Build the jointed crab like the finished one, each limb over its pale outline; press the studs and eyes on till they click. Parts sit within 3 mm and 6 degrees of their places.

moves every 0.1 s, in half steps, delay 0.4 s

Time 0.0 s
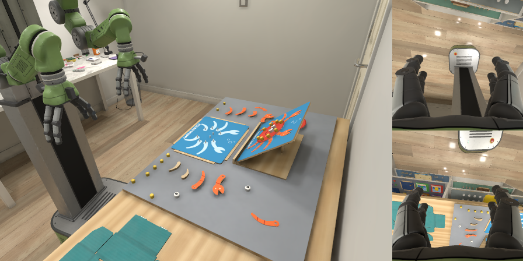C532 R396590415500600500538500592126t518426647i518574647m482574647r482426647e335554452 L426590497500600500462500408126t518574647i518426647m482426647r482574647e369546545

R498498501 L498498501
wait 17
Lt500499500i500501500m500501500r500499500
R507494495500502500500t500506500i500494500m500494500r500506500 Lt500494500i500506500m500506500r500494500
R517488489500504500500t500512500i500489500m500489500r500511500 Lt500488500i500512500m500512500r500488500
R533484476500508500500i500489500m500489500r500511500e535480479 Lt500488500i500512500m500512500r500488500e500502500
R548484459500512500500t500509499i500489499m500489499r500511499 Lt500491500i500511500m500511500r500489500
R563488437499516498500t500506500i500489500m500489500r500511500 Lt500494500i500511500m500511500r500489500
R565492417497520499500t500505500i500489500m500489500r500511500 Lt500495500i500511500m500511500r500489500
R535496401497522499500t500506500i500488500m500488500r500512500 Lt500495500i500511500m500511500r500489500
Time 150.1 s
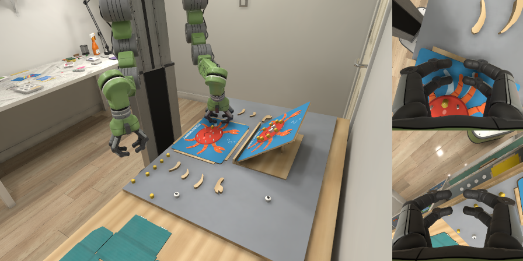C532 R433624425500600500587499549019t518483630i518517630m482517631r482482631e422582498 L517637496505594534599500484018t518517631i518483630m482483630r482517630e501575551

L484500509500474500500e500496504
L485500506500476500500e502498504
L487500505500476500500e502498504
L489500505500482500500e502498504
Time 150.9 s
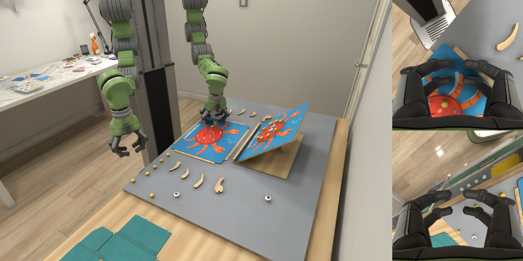C532 R433624425500600500587499549019t518483630i518517630m482517631r482482631e422582499 L511637498494594534598499520018t518517631i518483630m482483630r482517630e501575553

hold
L496500502498494501500
L493500503500488500500e499498503
Re501506497 L491502504500488500500e501496502
L493502503500490500500e501496502
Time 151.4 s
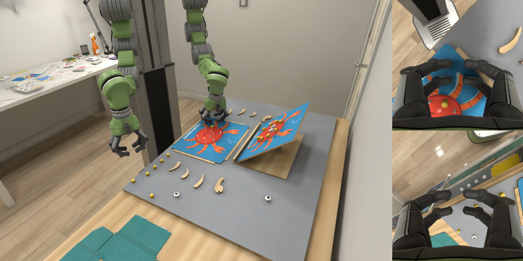C532 R433624425500600500587499549019t518483630i518517630m482517631r482482631e422582499 L511637499492594533597500522018t518517631i518483630m482482630r482517631e502575553

L495500504500494500500e500500500
Lm500499501r500501501e500500500
L502496504
L506492504
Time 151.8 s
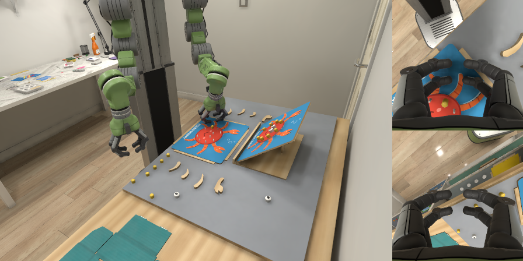C532 R433625425500600500587499549019t518483630i518517630m482517631r482482631e422583498 L509637498490594532595500530018t518517631i518483630m482483630r482517630e501574554

L511490500500508500500
L516490496500518500500r500500499
L527492491500530500500m500500499
L536494487500540500500
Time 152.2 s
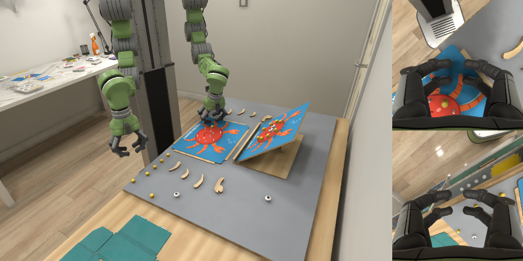C532 R433624425500600500587499549019t518483630i518517630m482517631r482482631e422583498 L509637499490594533595500531018t518517631i518483630m482482631r482518631e502574554

L542496487500550500500
L544498486500554500500
L542500487497552499500
L538502487497546499500
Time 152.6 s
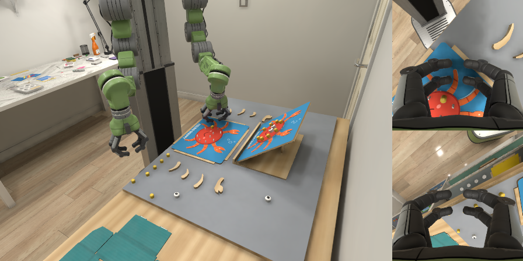C532 R433624425500600500587499549019t518483630i518517630m482517631r482482631e422583498 L516635496498594534600500506018t518517631i518483630m482482630r482518630e502571551

L529504492499536498500
L519504494499524498500
L510502498500512500500
hold
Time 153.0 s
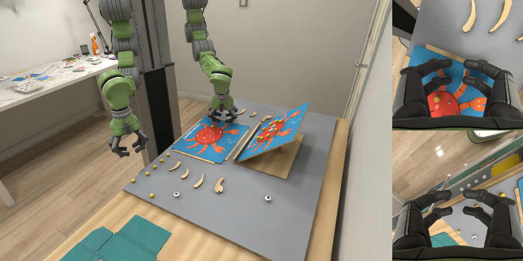C532 R433624425500600500587499549019t518483630i518517630m482517631r482482631e422583498 L524636493509594533596500473018t518517631i518483630m482482630r482518630e503569548

hold
hold
L501502502497502499500
L503506501497504499500
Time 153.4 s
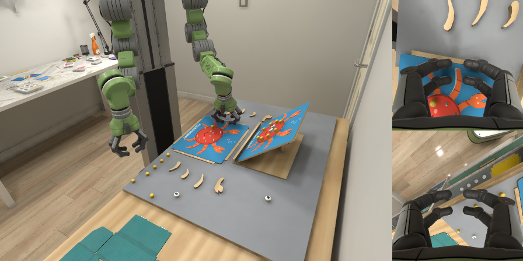C532 R433624425500600500587499549019t518483630i518517630m482517631r482482631e422583498 L527636492513594532593501462018t518517631i518483630m482482630r482518630e503569547

L501506502
L499502503
L495500504500498500500
L492500507500494500500
L492500507500492500500
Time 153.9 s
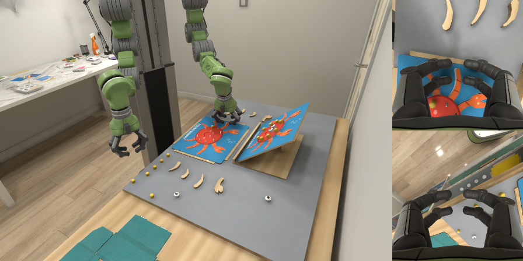C532 R433624425500600500587499549019t518483630i518517630m482517631r482482631e422583498 L527637492514594531592500461018t518517631i518483630m482482630r482518630e503570548

L494500507500490500500
hold
Lm500500501r500500501
L503494503
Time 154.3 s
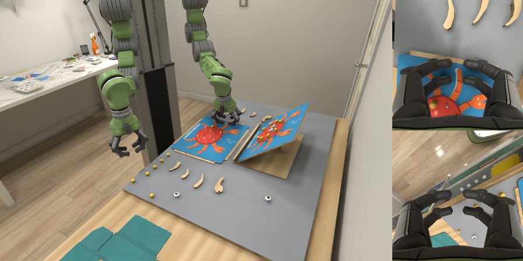C532 R433624425500600500587499549019t518483630i518517630m482517631r482482631e422583498 L526637493513594531593500463018t518517631i518483630m482482630r482518630e503570549

L505490502
hold
hold
hold
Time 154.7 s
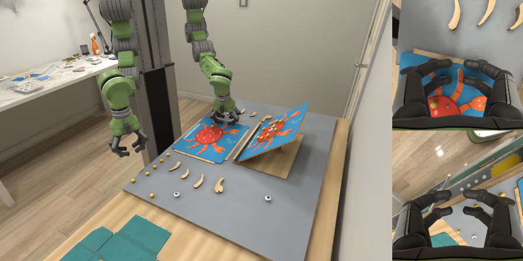C532 R433624425500600500587499549019t518483630i518517630m482517631r482482631e422583498 L526637493512594532594500466018t518517631i518483630m482482631r482518631e503570549

L501492502
L500484504
L501478513498500501500
L502478525496498502500
L501484545491498504500
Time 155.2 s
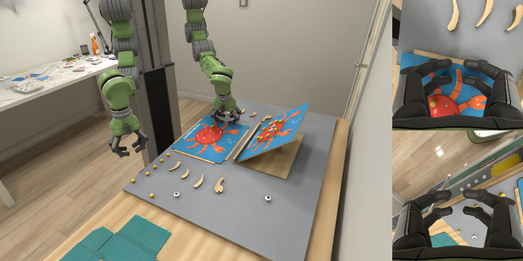C532 R433624425500600500587499549019t518483630i518517630m482517631r482482631e422583498 L526636493512594532594500466018t518517631i518483630m482482631r482518631e503570548

Re499502498 L502492568487498505500e488506583
L504498594483496507500
L503502613479496506500
L503504622477496507500
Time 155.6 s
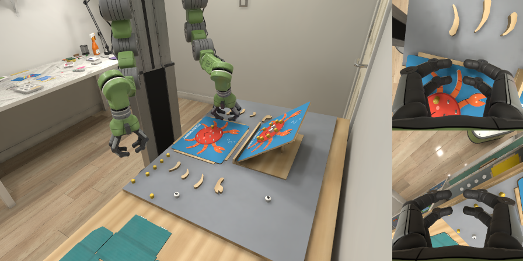C532 R433625425500600500587499549019t518483630i518517630m482517631r482482631e422583498 L526632496511595529594500467018t518517631i518483630m482482631r482518631e502569555

L504506620477496507500
L502508601481496508500e444514601
L500510580485496506500
L502510553491498504500
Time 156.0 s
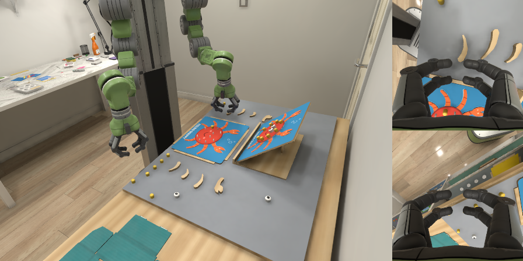C532 R433624425501600500587499549019t518483630i518517630m482517631r482482631e422583498 L527632516506599515595499469018t518517631i518483630m482482631r482518631e496572583

L500510532496498502500
L500510515
L500506506500500500500
Le499526503
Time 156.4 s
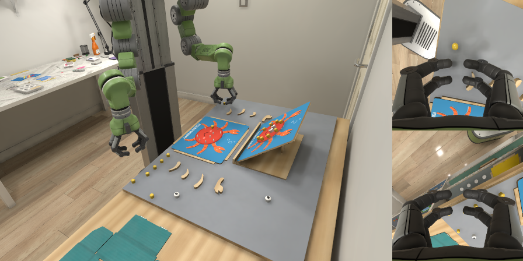C532 R433624425500600500587499549019t518483630i518517630m482517631r482482631e422584498 L527633536500600500596500472018t518517631i518483630m482482631r482518631e485573600

Le499526503
Le501520502
hold
hold
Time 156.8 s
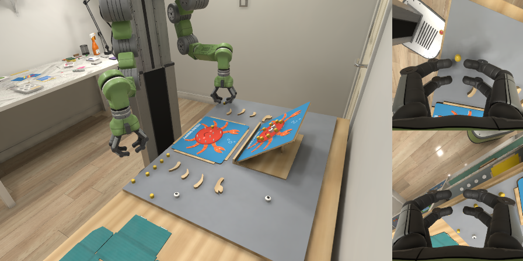C532 R433624425500600500587499549019t518483630i518517630m482517631r482482631e422583498 L527635538500600500596500472018t518517631i518483630m482482631r482518631e483574602

hold
hold
L501510502
L500518500
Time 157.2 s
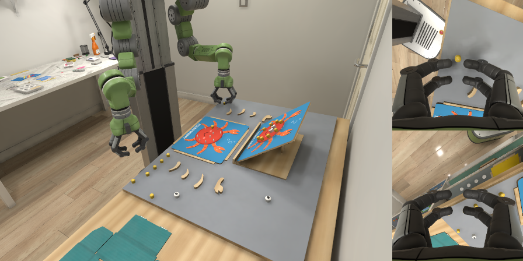C532 R433624425500600500587499549019t518483630i518517630m482517631r482482631e422584498 L527635538500600500596500472018t518517631i518483630m482482631r482518631e483576601

L500520500
L499518503
L501514502499500498500
L499508503
hold
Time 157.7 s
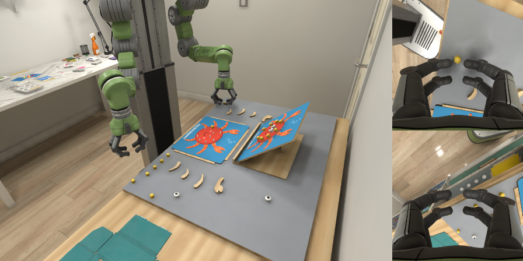C532 R433624425500600500587499549019t518483630i518517630m482517631r482482631e422584498 L527638538500600500596500472018t518517631i518483630m482482631r482518631e484577601

hold
hold
Lt500495500i500505500m500505499r500494499
hold
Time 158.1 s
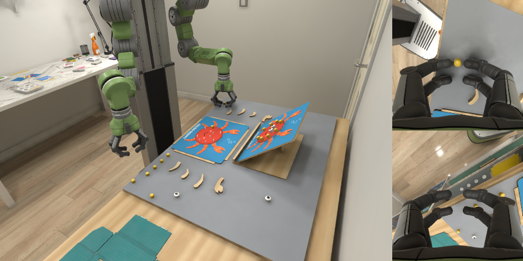C532 R433624425500600500587499549019t518483630i518517630m482517631r482482631e422584498 L527640538500600500596500472018t518517631i518483630m482482631r482518631e483577602

Lm500505500r500495500
Lt500497500i500505500m500505500r500495500
Lt500502500i500499500m500505500r500495500
Li500499500m500505500r500495500
Lm500505500r500495500
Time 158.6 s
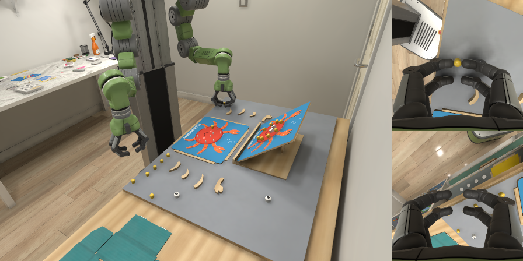C532 R433624425500600500587499549019t518483630i518517630m482517631r482482631e422584498 L527640538500600500596500472011t518513631i518486631m482487630r482513630e483577602

Lm500505500r500495500
Lt500498499i500503499m500501499r500499499
Lt500495498i500506497m500504497r500496497
Lt500494500i500505500m500503500r500498500
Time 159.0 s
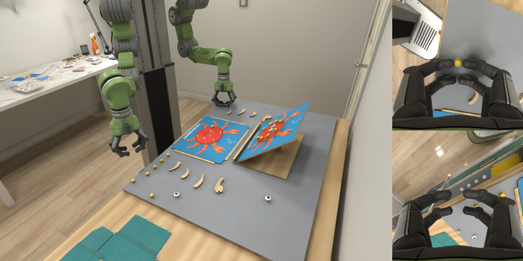C532 R433624425500600500587499549019t518483630i518517630m482517631r482482631e422584498 L527640538500600500596500472013t518515631i518486631m482492631r482508631e483577602

Lt500499500i500501500m500502500r500498500
Lt500498499i500504498m500504498r500495498
Lt500496497i500508495m500507495r500492495
L501496502t500495496m500508494r500491494
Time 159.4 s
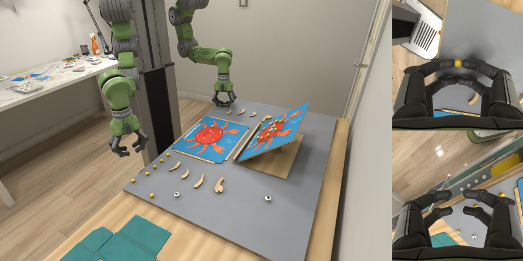C532 R433624425500600500587499549019t518483630i518517630m482517631r482482631e422584498 L527640538500600500596500472009t518513630i518487630m482493630r482506630e483577602

L501488502t500494497i500509496m500509495r500491495
L498478496500496500500
L497470486500490500500
L494470466500480500500
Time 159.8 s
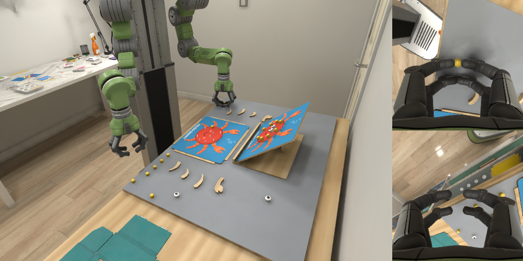C532 R433624425500600500587499549019t518483630i518517630m482517631r482482631e422584498 L527639538500600500596500472008t518512630i518488630m482494630r482505630e483577602

L492474443498466501500
L490482418500450500500
L486490391500436500500
L483496375498428501500
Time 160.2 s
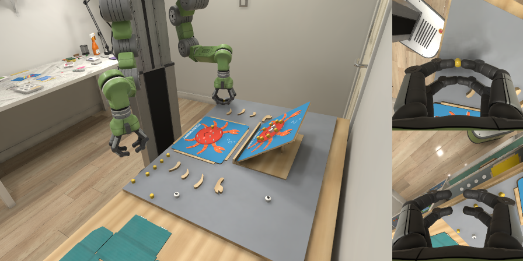C532 R433624425500600500587499549019t518483630i518517630m482517631r482482631e422584498 L527634534501600500598499480008t518512630i518488630m482494630r482505631e486577600

L482498371498424501500
L482498371498424501500
L482498371498424501500
L483500386496430502500
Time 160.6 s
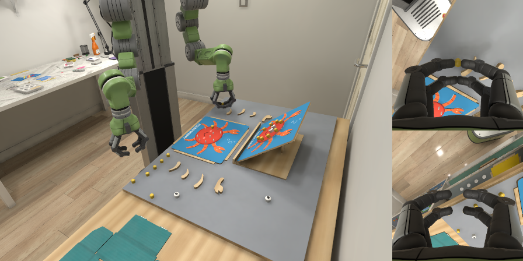C532 R433624425500600500587500549019t518483630i518517630m482517631r482482631e422584498 L524632512501600500597499524008t518512630i518488630m482494630r482505631e496581583

L487502406496442502500
L492504432497458499500
L496504458497472499500
L498506479496486502500
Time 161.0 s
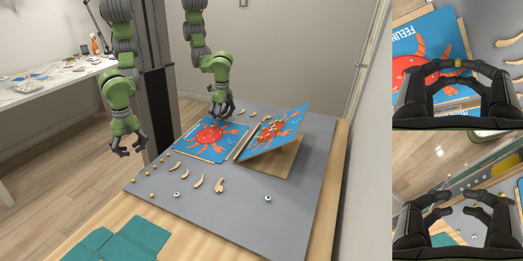C532 R433624425500600500587500549019t518483630i518517630m482517631r482482631e422584498 L520632485500600501570499571008t518512630i518488630m482494630r482505631e502582559

L500506496
L501504502
L500504504500500500500
hold
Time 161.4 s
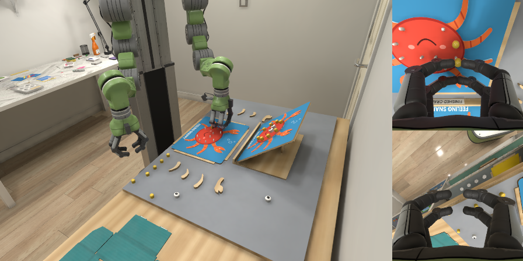C532 R433624425500600500587499549019t518483630i518517630m482517631r482482631e422584498 L518633474500600501552499585008t518512630i518488630m482494630r482505631e503581549

L501500502
hold
hold
L500502504
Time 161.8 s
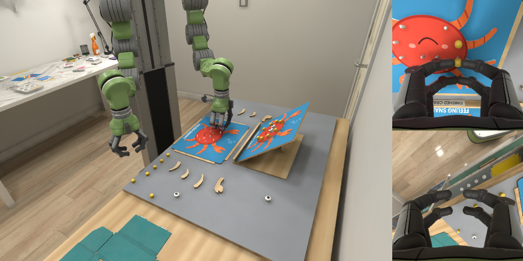C532 R433624425500600500587499549019t518483630i518517630m482517631r482482631e422584498 L519634474500600500552500586008t518512630i518488630m482494630r482505631e503581549

L500504504
L500506504
L501508502
L501508502
L501506502
